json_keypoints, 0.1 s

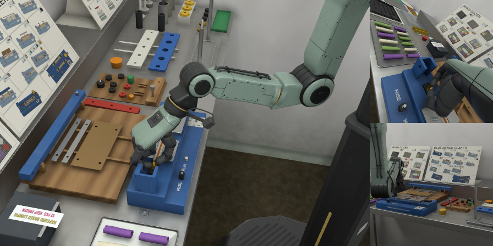R 231 478 71, 0 0 -100, 26 97 0, 2, tips 22 41 129, 24 70 131, 8 53 78, -13 50 69. Base. Camera -379 912 855, 57 -50 -65, -63 -77 4
{"arm": {"points": [231.6, 478.0, 190.7, 228.2, 467.4, 70.7, 234.0, 488.9, 70.7], "thumb": [22.3, 40.6, 128.7], "index": [24.1, 70.4, 131.2], "middle": [8.2, 53.3, 78.1], "ring": [-13.3, 50.4, 68.8]}, "base": [0.0, 0.0, 0.000]}

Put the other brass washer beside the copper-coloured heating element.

{"arm": {"points": [231.6, 477.9, 190.7, 228.1, 466.8, 70.7, 234.2, 489.4, 70.7], "thumb": [22.3, 39.6, 128.5], "index": [24.3, 71.4, 130.9], "middle": [8.2, 52.5, 78.6], "ring": [-13.2, 50.5, 68.7]}}
